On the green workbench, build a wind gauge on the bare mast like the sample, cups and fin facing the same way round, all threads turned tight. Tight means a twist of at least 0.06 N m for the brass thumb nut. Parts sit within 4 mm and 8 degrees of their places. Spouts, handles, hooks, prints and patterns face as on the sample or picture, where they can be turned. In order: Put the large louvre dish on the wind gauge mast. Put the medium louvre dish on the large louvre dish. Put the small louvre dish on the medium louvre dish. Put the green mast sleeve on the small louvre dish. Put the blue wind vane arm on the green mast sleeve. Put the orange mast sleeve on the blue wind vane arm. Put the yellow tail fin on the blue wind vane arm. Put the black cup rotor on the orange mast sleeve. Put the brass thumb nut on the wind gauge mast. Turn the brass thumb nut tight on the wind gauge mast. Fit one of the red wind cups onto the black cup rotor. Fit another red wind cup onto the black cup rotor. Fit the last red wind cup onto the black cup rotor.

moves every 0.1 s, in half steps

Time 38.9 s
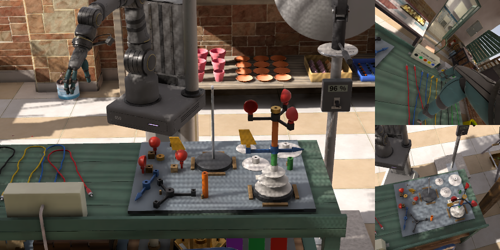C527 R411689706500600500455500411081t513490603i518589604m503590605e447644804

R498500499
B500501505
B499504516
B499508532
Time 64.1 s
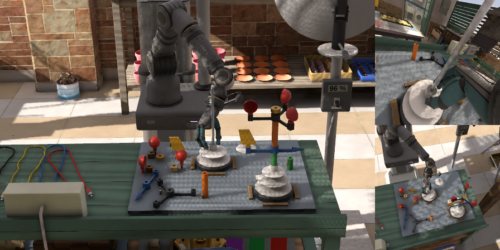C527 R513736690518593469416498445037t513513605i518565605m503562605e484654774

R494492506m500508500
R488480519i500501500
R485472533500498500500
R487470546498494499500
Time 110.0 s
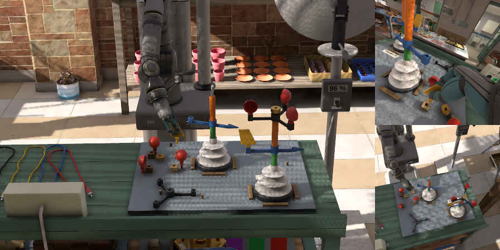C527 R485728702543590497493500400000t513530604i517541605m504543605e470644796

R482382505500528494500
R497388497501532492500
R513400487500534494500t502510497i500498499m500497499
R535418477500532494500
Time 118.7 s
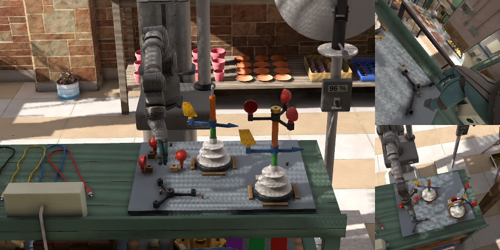C527 R476727650500600502508502400044t513511605i517568605m503567605e468670755

R509590440
R508576463
R509556480
R505534491
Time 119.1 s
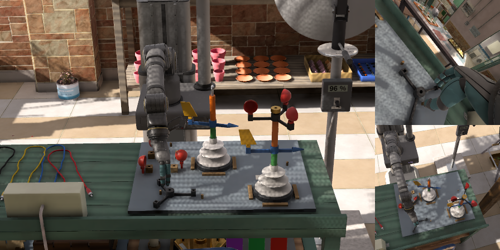C527 R478739644500600501509501400044t513511605i517568605m503567605e470683747

hold
R500506500
hold
hold
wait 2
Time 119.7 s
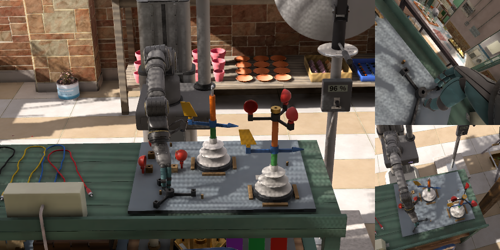C527 R478740643500600501509501400044t513511605i517568605m503567605e470684747

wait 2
R504518501t500506500i500495500m500495500
R510536501498500499500
R514546502t500506500i500495500m500495500
R514542502t500505500i500495500m500495500
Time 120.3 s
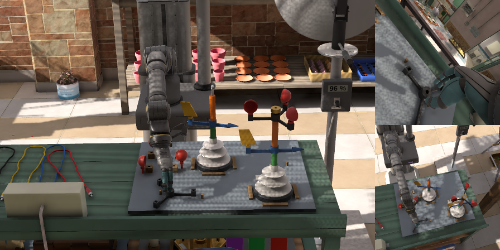C527 R479745643500600500509500400034t513516605i517563605m503563605e470684747

R510532503t500505500i500495500m500495500
R506520502t500505500i500495500m500495500
R502510501t500505500i500495500m500495500
Rt500505500i500495500m500495500
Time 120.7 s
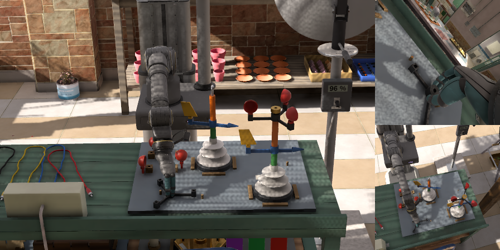C527 R481749644500600500509500400023t513522605i517557605m503557605e471685746

Rt500503500i500495500m500495500
Rt500500499i501500500
R499502502t500506498i500497499m500499499
Rt501511497i500495498m500499498
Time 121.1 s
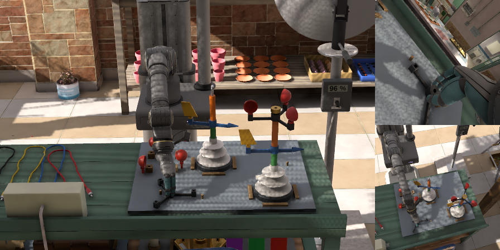C527 R481749644500600500509500400020t513521605i518555605m503554606e471685746

Rt501514497i500493498m500498499
Rm500497499
R498494499
R498486499t501511497m500496499
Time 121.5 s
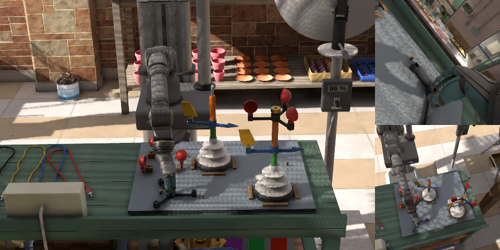C527 R481749644500600500509500400018t513524605i518556605m503554605e471685746

R500472500i499492498
R499460502500498500500
R501440511500494500500
R502416526499488502500
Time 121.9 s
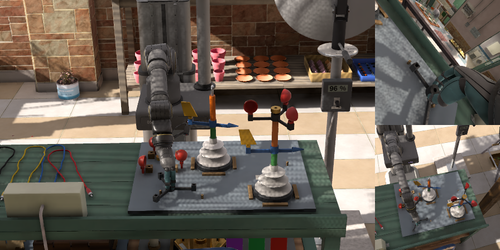C527 R481742645500600500511500401018t513524605i518556605m503554605e471683747

R504392541497480501500
R506376552497474503500
R506368561497466503500
R511364564499458504500
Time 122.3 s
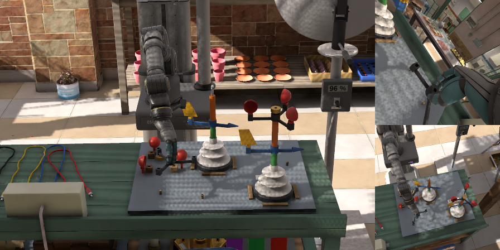C527 R482723653498600498525498403018t513524605i518556605m503554605e468670755

R512364567499448504500
R516364568499442504500
R519366571499438502500
R525368573500434500500
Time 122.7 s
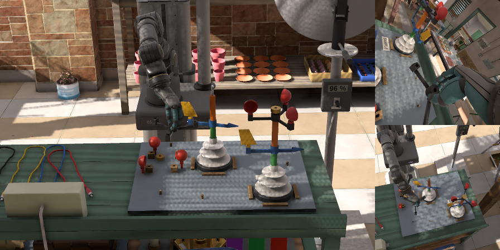C527 R485701664497600496554498416018t513524605i518556605m503554605e464661763

R533372576501434498500
R543378577503438499500
R557388577505444497500
R574402576507450498500
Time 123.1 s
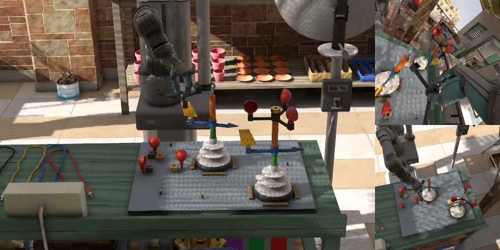C527 R492682676499600496579498439018t513524605i518556605m503554605e463659766

R590428573507458498500
R603460566507464498500
R602488554504472499500
R586512538504480499500
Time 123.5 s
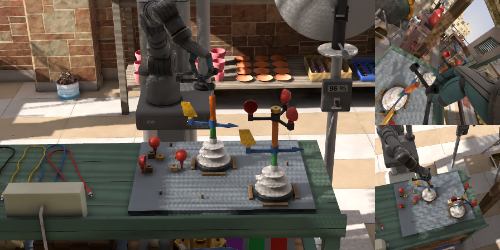C527 R508675686500600499589500455018t513524605i518556605m503554605e468658767

R564520525503488499500
R536520512
R517514505501496498500
hold
